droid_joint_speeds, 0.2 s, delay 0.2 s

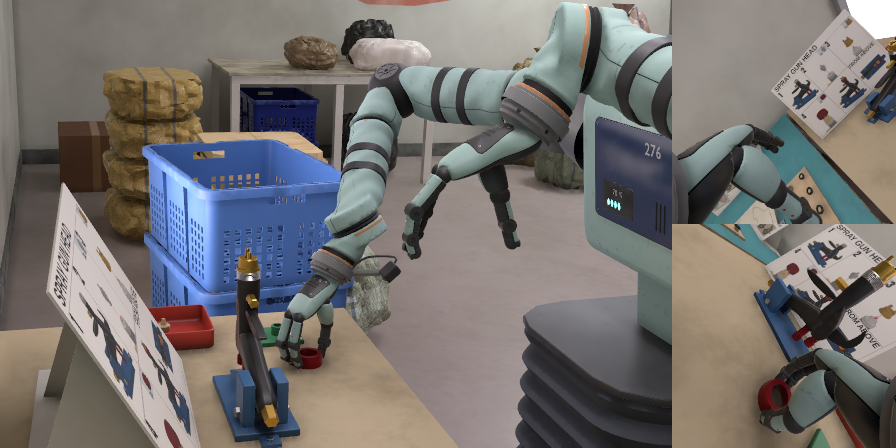R joints 72 76 -98 120 -162 40 -120, 448 -231 814, -1 0 -100, 90 44 -1, 34, tips 13 14 105, 20 61 105, 5 60 106. L joints 83 79 -44 135 115 -113 111, 419 200 1111, 0 0 -100, -100 0 0, 81, tips 13 10 103, 18 -89 104, 3 -90 105. Torso joints 239. Base. Camera 762 948 1350, -27 -92 -27, -96 27 4

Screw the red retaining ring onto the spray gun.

[0.00, 0.00, 0.00, 0.00, 0.00, 0.00, 0.00, 0.78, 0.000, 0.000, 0.000, 0.002, -0.007, -0.004, 0.000, 0.000, 0.000, 0.00, 0.00, 0.00, 0.00, 0.00, 0.00, 0.00, 0.00, 0.000, 0.000, 0.000, 0.000, 0.000, 0.000, 0.000, 0.000, 0.000, 0.000, 0.000, 0.000, 0.00]
